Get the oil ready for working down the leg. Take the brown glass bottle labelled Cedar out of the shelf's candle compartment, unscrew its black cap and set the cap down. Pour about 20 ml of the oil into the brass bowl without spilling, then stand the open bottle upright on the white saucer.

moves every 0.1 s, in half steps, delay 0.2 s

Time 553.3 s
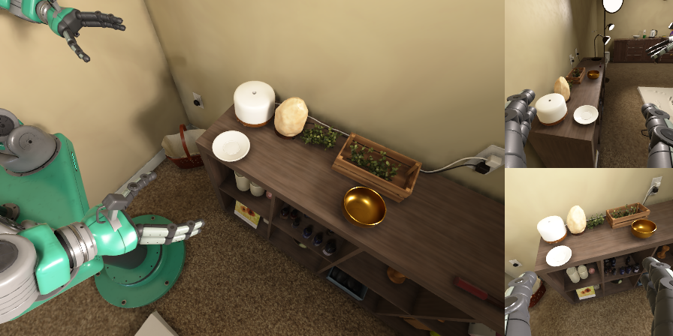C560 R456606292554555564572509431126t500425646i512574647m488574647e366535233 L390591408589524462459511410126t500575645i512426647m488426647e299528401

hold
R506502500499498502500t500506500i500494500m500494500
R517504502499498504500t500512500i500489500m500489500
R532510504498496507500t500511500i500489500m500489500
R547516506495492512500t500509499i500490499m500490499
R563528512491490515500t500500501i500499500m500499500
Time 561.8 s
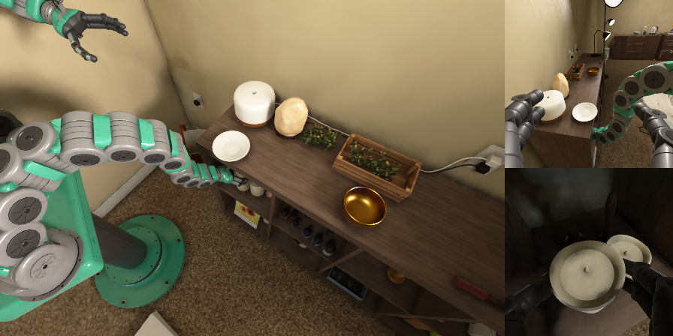C560 R478749388563566541554500416070t500454645i512542646m488542646e434641347 L394594407588529462458509410108t500564646i512438647m488438647e303528400

R476482457500496500500 L577554471502490532500t500494500i500511500m500511500
R474484447500494500500 L575556470502488532500t500493500i500511500m500511500e589496454
R477488436500490500500 L570556467504486530500t500492500i500511500m500511500e586500448
R480490431500488500500e545512382 L564554469503484528500t500492500i500512500m500512500e577504449
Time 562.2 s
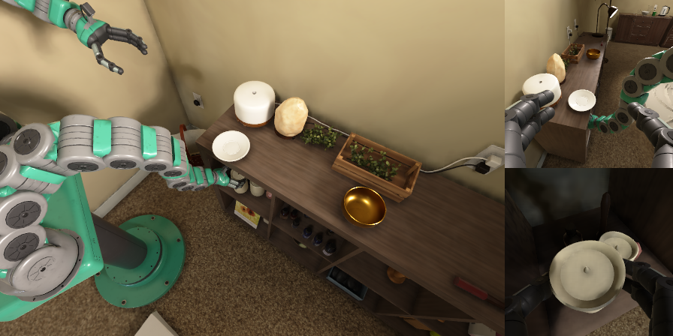C560 R474746382563566541555500417070t500454645i512542646m488542646e438639337 L409604402581547465460501408088t500556646i512451647m488451647e318527396

R489490426502486499500e542518363 L558554468504484524500t500491500i500512500m500512500e570508451
R496492429502486501500e537518360 L551554468506484521500t500491500i500512500m500512500
R506492428501486502500e536512370 L546556469506482521500t500491500i500505500m500505500
R513492424501484502500e536504379 L543560466505480519500t500491500i500504500m500504500
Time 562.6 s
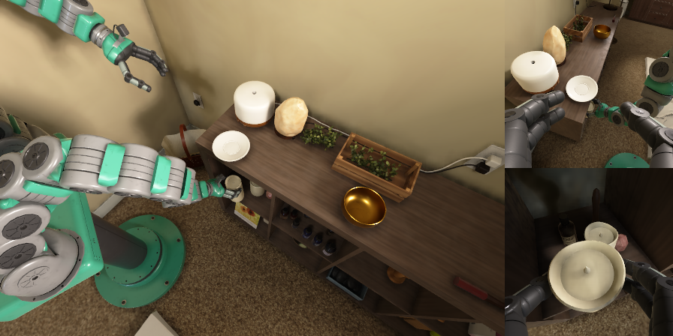C560 R469743368560565546561499421070t500454645i512542646m488542646e446641314 L423616396572564473469495405065t500547646i512464647m488464647e336528386

R520494420500482500500e531502374 L538564465505478519500t500488500
R533492415500484500500e526496373 L535570462505476519500t500497499i500505499m500505499
R547492413500484500500e524486380 L534580456505474519500t500499500i500501500m500501500
R559492416500484500500 L528586455507472517500t500496500
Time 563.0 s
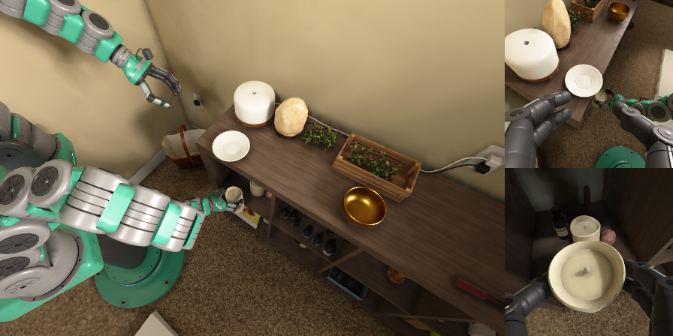C560 R473742350554565553571500429070t500454645i512542646m488542646e455642280 L433630388564576486485495401045t500533646i512471647m488471647e353533372

R563494419501484502500 L521588455506470515500t500490498i500505499m500505499
R571496423500486500500 L514594453506470515500t500499500i500499500m500499500
R578496428500488500500 L511596454506470513500t500499500i500499500m500499500e561556426
R576496434498488501500 L507596457505470511500e558568406
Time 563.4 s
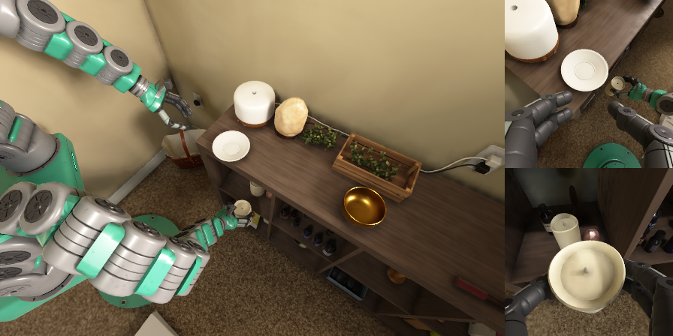C560 R483740334548565559577500437070t500454645i512542646m488542646e458639264 L439646380557582499503497400040t500530646i512473647m488473647e363540362

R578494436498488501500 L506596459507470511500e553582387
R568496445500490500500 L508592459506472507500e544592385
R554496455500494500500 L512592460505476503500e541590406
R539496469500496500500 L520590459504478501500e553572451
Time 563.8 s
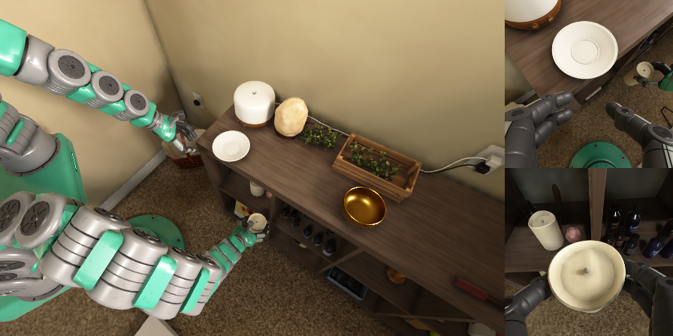C560 R500740319542566563583500445070t500454645i512542646m488542646e467633258 L441667371548587514525502403040t500529645i512472647m488472647e376554343

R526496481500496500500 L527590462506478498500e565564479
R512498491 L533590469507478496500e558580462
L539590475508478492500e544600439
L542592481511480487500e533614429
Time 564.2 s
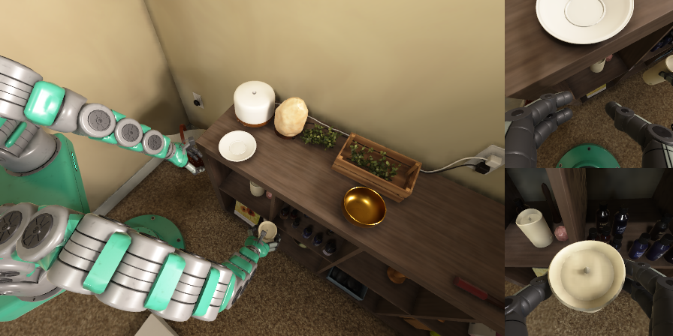C560 R509740312538566565586501449070t500454645i512542646m488542646e473632255 L444687363543587526541506409039t500529645i512472647m488472647e388571331

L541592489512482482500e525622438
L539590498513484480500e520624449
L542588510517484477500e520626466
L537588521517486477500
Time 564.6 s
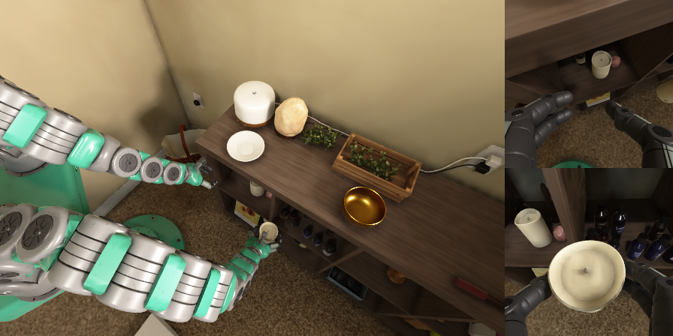C560 R509740311538566565586500449070t500454645i512542646m488542646e473632255 L454709359545580540557509418039t500529646i512472647m488472647e399600317

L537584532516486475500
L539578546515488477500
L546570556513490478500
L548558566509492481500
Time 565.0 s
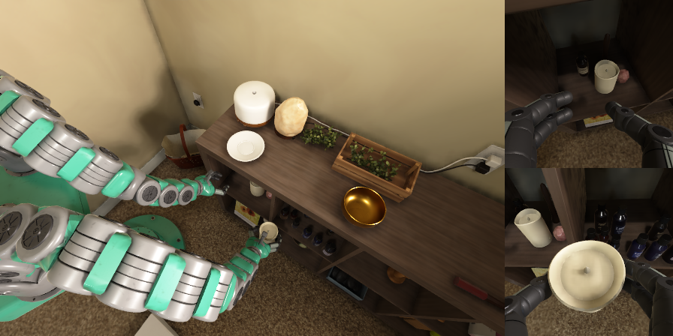C560 R509740311539566565586500449070t500454645i512542646m488542646e473632255 L462727365551566555568509427040t500529646i512472647m488472647e406625319

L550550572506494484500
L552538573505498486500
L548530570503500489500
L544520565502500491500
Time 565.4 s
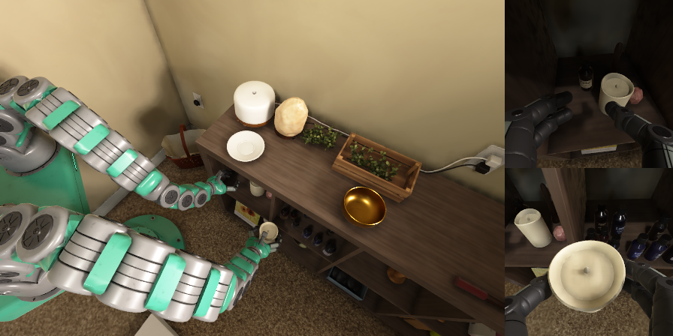C560 R509740311539566565586500449070t500454645i512542646m488542646e473632255 L471739376554557562573505432040t500529646i512472647m488472647e413639331

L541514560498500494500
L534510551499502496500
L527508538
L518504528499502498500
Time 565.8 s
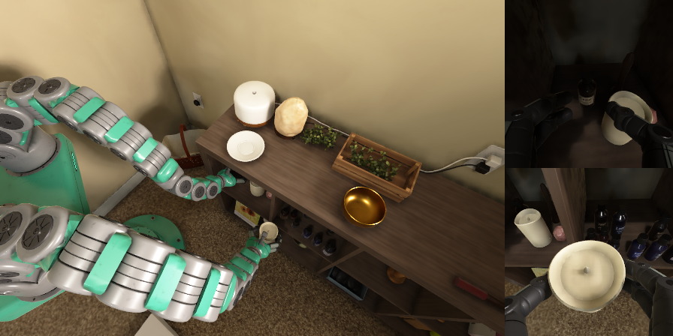C560 R509740311539566565586500449070t500454645i512542646m488542646e473632255 L480744389556554563574502433040t500529646i512472647m488472647e418648346

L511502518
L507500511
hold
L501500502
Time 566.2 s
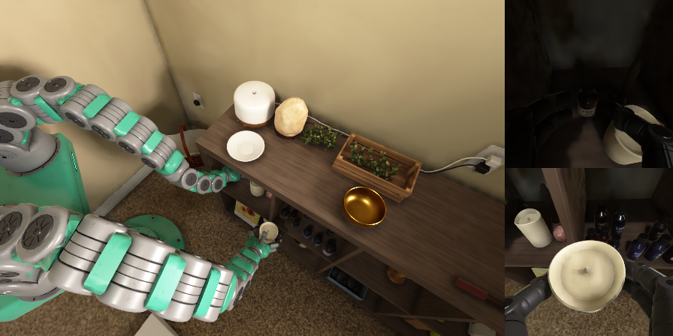C560 R509740311539566565586500449070t500454645i512542646m488542646e473632255 L485745395557553562573501432040t500529646i512472647m488472647e420650353

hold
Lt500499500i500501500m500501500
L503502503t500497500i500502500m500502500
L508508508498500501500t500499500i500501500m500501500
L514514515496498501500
